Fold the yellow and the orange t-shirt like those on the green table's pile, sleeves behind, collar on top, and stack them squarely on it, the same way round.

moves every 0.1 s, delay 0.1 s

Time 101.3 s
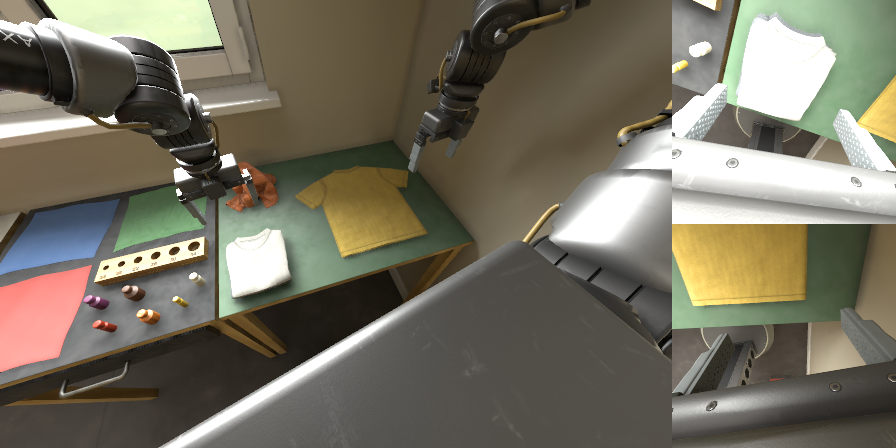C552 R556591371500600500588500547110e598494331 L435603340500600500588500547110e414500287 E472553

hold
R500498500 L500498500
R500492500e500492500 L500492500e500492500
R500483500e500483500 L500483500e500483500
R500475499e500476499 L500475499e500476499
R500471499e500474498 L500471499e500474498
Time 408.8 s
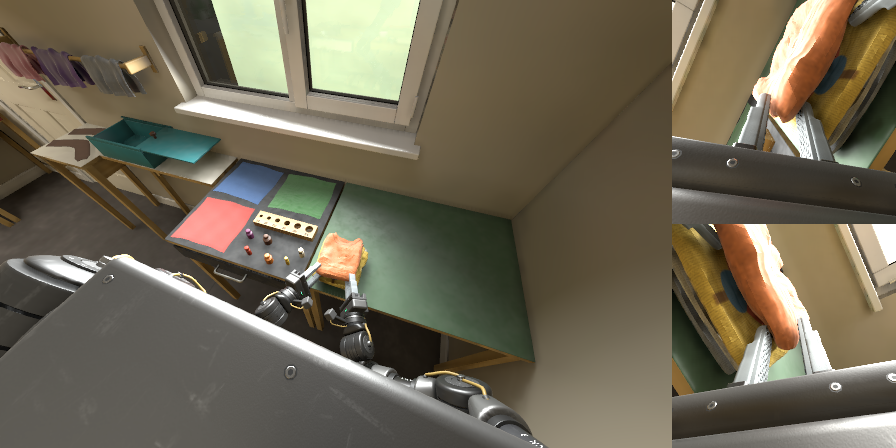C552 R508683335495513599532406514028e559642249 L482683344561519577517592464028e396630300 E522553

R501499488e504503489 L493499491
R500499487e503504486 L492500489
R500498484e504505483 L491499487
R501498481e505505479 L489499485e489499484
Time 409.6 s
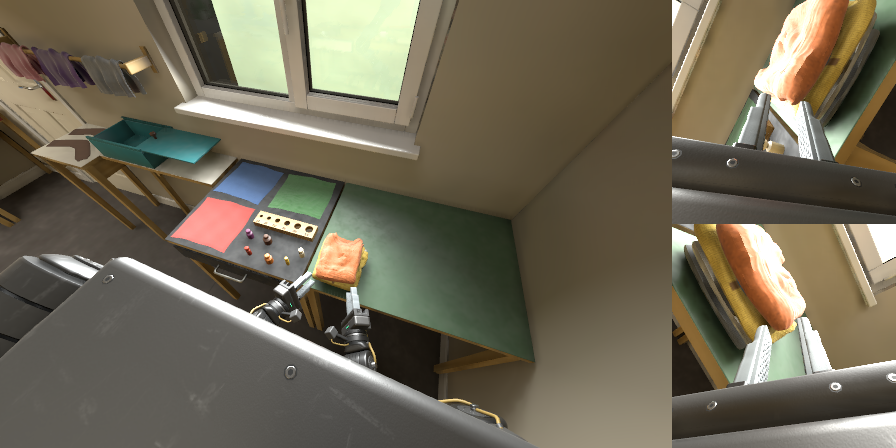C552 R509682322494513599532406514028e563645237 L475682334560519577517592464028e390629293 E522553

Re500500499
hold
hold
hold
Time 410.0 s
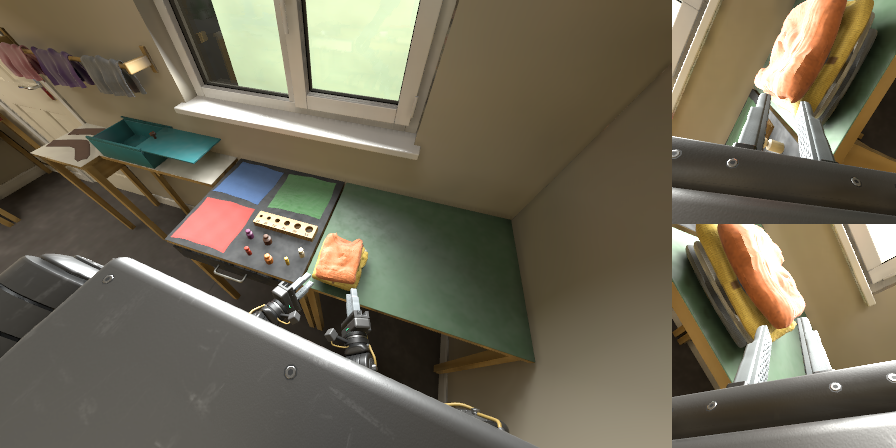C552 R509682322494513599532406514028e563645235 L474682333561519577517592464028e389629291 E522553

hold
L500500499
hold
hold
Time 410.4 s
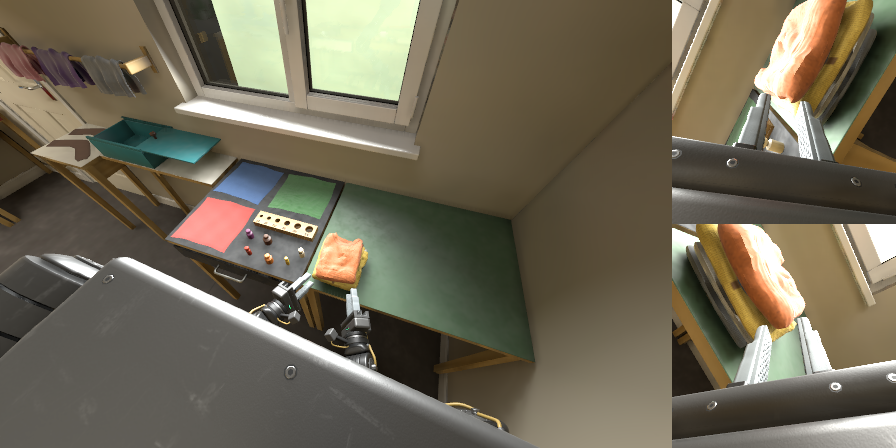C552 R509682322495512599532406514028e563645236 L474682333561519577517592464028e389629292 E522553

hold
hold
R504496498497499501522e512500495 L497495500499500501522
R508491497494498501500e524500492 L493491500
R512486496492497502500e532498493 L490486501498499502500
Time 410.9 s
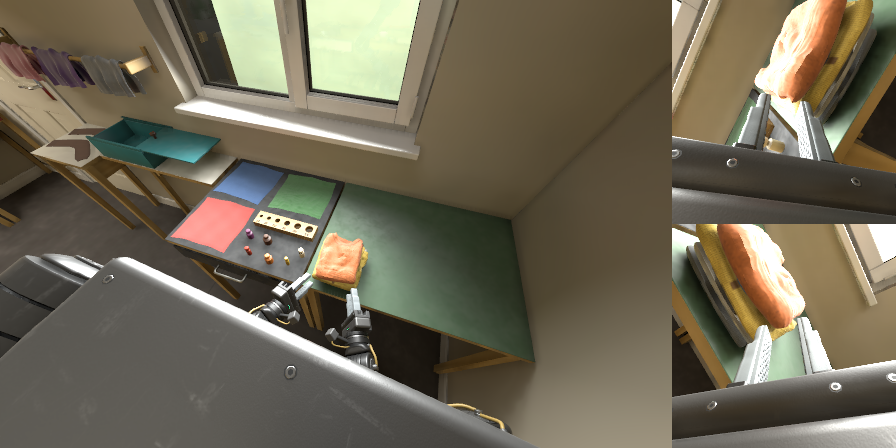C552 R510682321494515599532407516028e564645235 L474681333560520577516592463030e388629292 E522553

R513484495491497502500 L489485500498499502500
R516482494489497502500 L486482501497500502500
R517480493487496503500 L484480501497500502500
R519477494485496504500 L482477501496500502500
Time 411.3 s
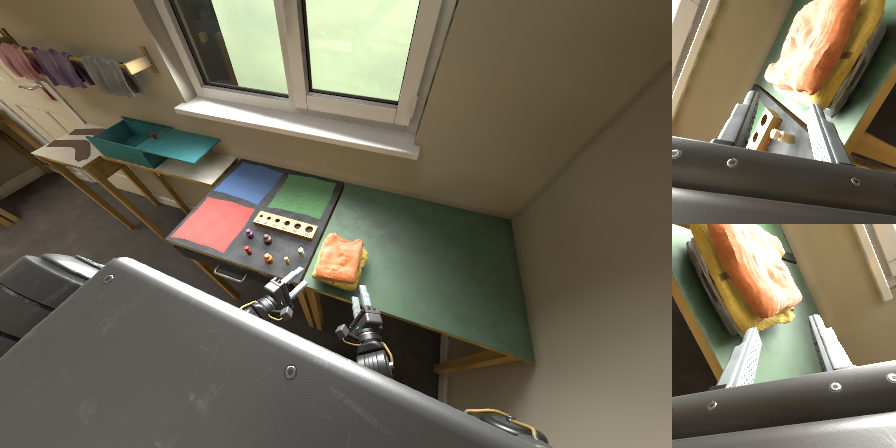C552 R515675319489528595534411530050e577644233 L469675334559524577514591460050e382624294 E522553

R521475493484495504500 L481476500496500502500
R522474492484495504500e543483509 L480475500496500503500
R521475491485495504500e543480512 L481475501496500503500
R520476492485495504500 L481476501496500502500
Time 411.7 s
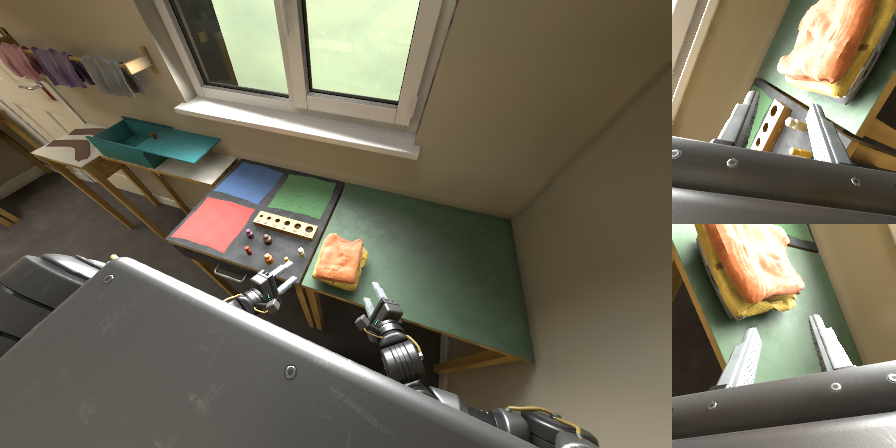C552 R524664316481549585536423553050e597637236 L460664334558532575510589455050e371611297 E522553

R518478493486495504500 L482478501497499502500
R516480495488496503500 L485481501497499502500
R514482495489497503500 L487483501498500502500
R512485495491497503500 L489485501498500501500
